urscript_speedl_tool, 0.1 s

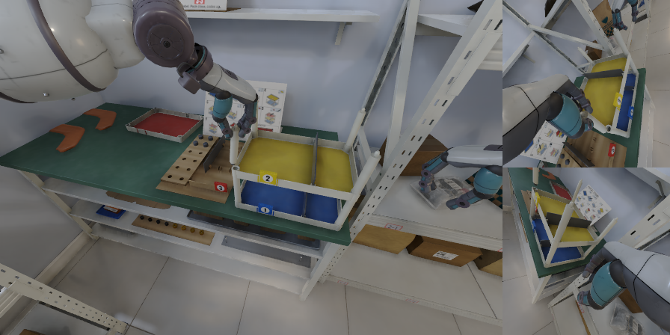R 461 363 307, 0 100 0, -42 0 91, 34, tips 22 30 154, 29 85 155, 6 85 154. L -42 263 435, -9 98 16, -87 0 -50, 10, tips 22 -42 152, 33 -73 154, 8 -71 154. Base. Head -1 42. Camera 593, 0 67 74, 100 0 0

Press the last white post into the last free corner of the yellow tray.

speedl(in_tool([0.000, 0.000, 0.000, 0.00, 0.00, 0.00]), a=5) # right
rq_move(181) # right
set_thumb([0.000, 0.000, 0.000]) # right
set_index([0.000, 0.000, 0.000]) # right
set_middle([0.000, 0.000, 0.000]) # right
speedl(in_tool([0.007, 0.000, -0.004, 0.00, 0.00, 0.00]), a=5) # left
rq_move(255) # left
set_thumb([0.000, 0.000, 0.000]) # left
set_index([0.000, 0.000, 0.000]) # left
set_middle([0.000, 0.000, 0.000]) # left
set_base([0.000, 0.000, 0.00])
set_head([0.00, 0.00])
